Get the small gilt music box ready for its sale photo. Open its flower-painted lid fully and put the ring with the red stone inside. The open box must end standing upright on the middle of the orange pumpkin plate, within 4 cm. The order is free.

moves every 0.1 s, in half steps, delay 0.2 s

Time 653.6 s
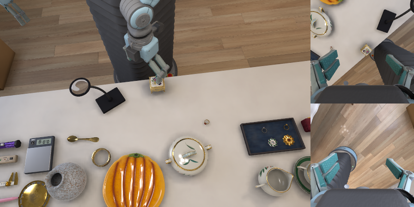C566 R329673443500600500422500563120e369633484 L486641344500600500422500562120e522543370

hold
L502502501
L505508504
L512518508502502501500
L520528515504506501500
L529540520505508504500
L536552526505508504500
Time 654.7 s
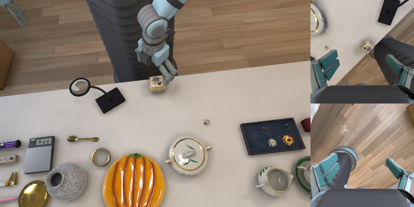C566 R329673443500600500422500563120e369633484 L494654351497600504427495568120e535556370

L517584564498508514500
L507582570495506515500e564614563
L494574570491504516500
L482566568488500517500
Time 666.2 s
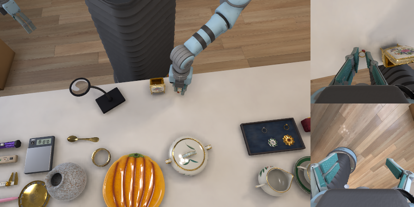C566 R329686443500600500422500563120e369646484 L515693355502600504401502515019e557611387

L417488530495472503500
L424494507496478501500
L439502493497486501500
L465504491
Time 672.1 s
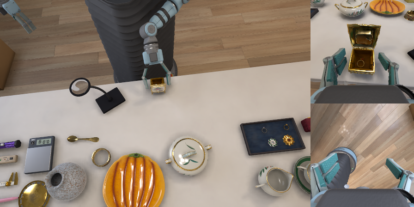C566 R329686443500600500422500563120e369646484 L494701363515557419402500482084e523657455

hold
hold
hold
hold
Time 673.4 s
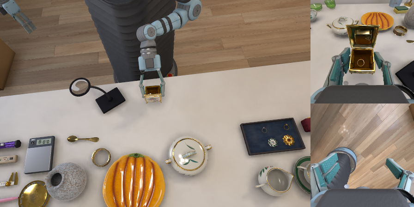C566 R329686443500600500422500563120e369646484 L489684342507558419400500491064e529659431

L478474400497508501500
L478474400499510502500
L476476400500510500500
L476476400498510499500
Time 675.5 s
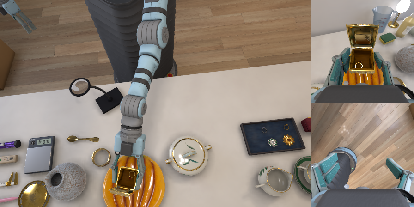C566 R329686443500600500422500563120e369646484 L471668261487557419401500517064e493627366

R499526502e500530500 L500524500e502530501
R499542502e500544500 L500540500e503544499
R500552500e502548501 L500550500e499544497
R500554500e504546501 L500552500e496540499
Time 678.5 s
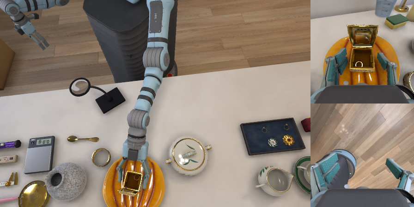C566 R329717443500600500422500563120e369677484 L471697263487558419401500516083e495662367

L508430553522502497500
L507434549524500497500
L508444540520500496500
L505456531516500497500
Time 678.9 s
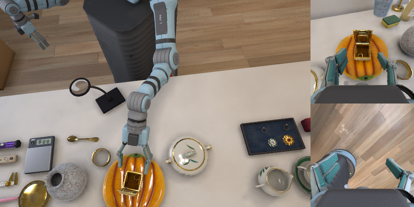C566 R329717443500600500422500563120e369677484 L473683275487565425401500517082e504665370

L503478516
L501494504
hold
hold
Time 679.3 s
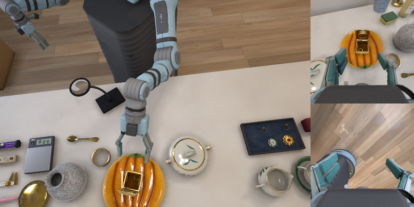C566 R329717443500600500422500563120e369677484 L474674281489573432401500517082e504661367

hold
hold
hold
hold
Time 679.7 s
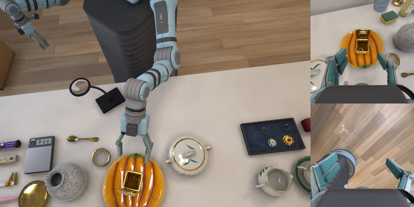C566 R329717443500600500422500563120e369677484 L474674281489573433401500517082e504661367

hold
hold
hold
hold
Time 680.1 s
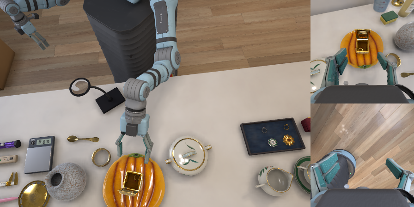C566 R329717443500600500422500563120e369677484 L474674281489573433401500517082e504661367

done
